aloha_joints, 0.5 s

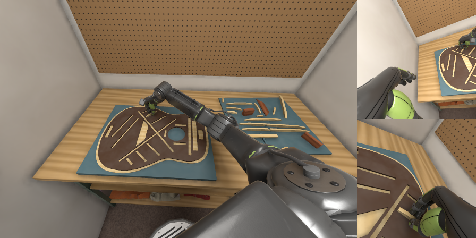R joints 55 23 -44 65 42 -62 13, 665 -174 907, 2 4 -100, 97 24 3, 4, tips 15 37 125, 24 56 126, 7 55 126, -10 42 57, -22 42 52. L joints -2 118 36 109 121 -71 29, 390 284 1287, -5 -16 -99, -99 17 2, 96, tips 15 12 123, 21 -106 124, 4 -106 125, -13 -107 122, -28 -104 102. Torso joints 462. Base. Head -29 46. Camera 93 -38 1434, 61 -34 -72, -48 -88 0
[-0.039, 2.063, 0.621, 1.910, 2.112, -1.240, 0.508, 1.00, 0.015, 0.012, 0.123, 0.021, -0.106, 0.124, 0.004, -0.106, 0.125, -0.013, -0.107, 0.122, -0.028, -0.104, 0.102, 0.963, 0.400, -0.772, 1.132, 0.725, -1.076, 0.226, 0.04, 0.015, 0.037, 0.125, 0.024, 0.056, 0.126, 0.007, 0.055, 0.126, -0.010, 0.042, 0.057, -0.022, 0.042, 0.052, 0.462, 0.000, 0.000, 0.000, -0.500, 0.798]

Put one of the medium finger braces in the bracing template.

[-0.039, 2.063, 0.621, 1.910, 2.112, -1.240, 0.508, 1.00, 0.015, 0.012, 0.123, 0.021, -0.106, 0.124, 0.004, -0.106, 0.125, -0.013, -0.107, 0.122, -0.028, -0.104, 0.102, 0.962, 0.402, -0.770, 1.128, 0.727, -1.071, 0.221, 0.00, 0.016, 0.045, 0.123, 0.023, 0.052, 0.125, 0.006, 0.051, 0.124, -0.010, 0.042, 0.057, -0.021, 0.041, 0.053, 0.462, 0.000, 0.000, 0.000, -0.498, 0.797]
